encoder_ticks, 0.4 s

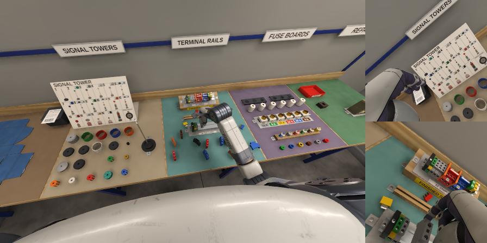R joints 10 16 -14 113 10 -81 21, 523 -185 115, -1 7 -100, 100 0 -1, 30, tips 15 15 124, 15 75 125, 6 45 63, -10 42 56, -22 42 51. L joints -44 83 90 108 92 -99 12, 378 506 522, 0 0 -100, -100 0 0, 96, tips 15 12 123, 21 -106 124, 4 -106 125, -13 -107 122, -28 -104 102. Torso joints 821. Base. Head -9 54. Camera 122 -11 703, 58 -9 -81, -15 -99 0
2157,2230,1888,3330,2167,1123,2286,30,15,15,124,15,75,125,6,45,63,-10,42,56,-22,42,51,1551,2993,3075,3282,3094,918,2180,96,15,12,123,21,-106,124,4,-106,125,-13,-107,122,-28,-104,102,821,0,0,2048,1951,2667

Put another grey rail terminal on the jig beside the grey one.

2147,2215,1872,3233,2146,1231,2279,15,15,27,123,16,63,123,6,45,63,-11,42,56,-22,42,50,1551,2994,3074,3281,3094,918,2180,96,15,12,123,21,-106,124,4,-106,125,-13,-107,122,-28,-104,102,821,0,0,2048,1953,2667
